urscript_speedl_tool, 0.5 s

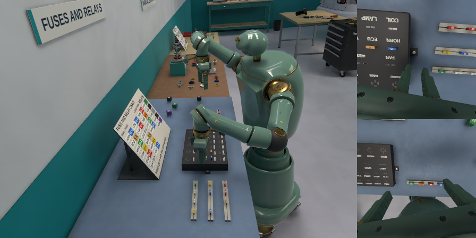R 91 507 1309, 0 100 0, -17 0 99, 110. L 47 681 876, -1 100 0, -26 0 -97, 22. Base. Camera 765, -4 48 88, 100 8 0

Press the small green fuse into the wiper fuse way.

speedl(in_tool([0.000, 0.000, 0.000, 0.00, 0.00, 0.00]), a=5) # right
rq_move(0) # right
speedl(in_tool([-0.007, 0.044, 0.002, 0.01, -0.01, 0.73]), a=5) # left
rq_move(204) # left
set_base([0.000, 0.000, 0.000])
